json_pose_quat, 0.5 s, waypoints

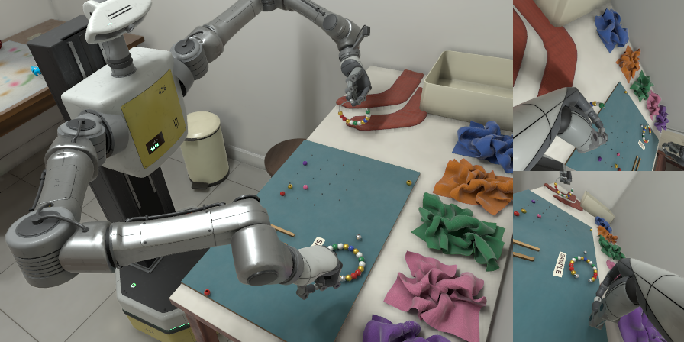R 717 -284 69, 6 2 -100, 54 84 5, 1, tips 18 38 122, 19 63 123, 7 47 73, -11 45 64. L 603 308 139, 1 -98 -17, -58 -14 80, 1, tips 17 -39 134, 17 -63 135, 7 -49 68, -11 -47 60. Camera 888 -717 786, -41 64 -65, 89 45 -11
{"right": {"position": [0.717, -0.284, 0.069], "rotation": [0.025, 0.282, 0.959, 0.020], "gripper": 0.001, "thumb": [0.018, 0.038, 0.122], "index": [0.019, 0.063, 0.123], "middle": [0.007, 0.047, 0.073], "ring": [-0.011, 0.045, 0.064]}, "left": {"position": [0.603, 0.308, 0.139], "rotation": [0.611, 0.730, -0.233, 0.199], "gripper": 0.001, "thumb": [0.017, -0.039, 0.134], "index": [0.017, -0.063, 0.135], "middle": [0.007, -0.049, 0.068], "ring": [-0.011, -0.047, 0.060]}}

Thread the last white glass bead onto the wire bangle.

{"right": {"position": [0.697, -0.157, 0.086], "rotation": [0.073, 0.278, 0.956, 0.053], "gripper": 0.000, "thumb": [0.018, 0.043, 0.121], "index": [0.019, 0.058, 0.121], "middle": [0.007, 0.048, 0.071], "ring": [-0.011, 0.046, 0.062]}, "left": {"position": [0.603, 0.307, 0.139], "gripper": 0.000, "thumb": [0.025, -0.054, 0.129], "index": [0.020, -0.046, 0.128]}}
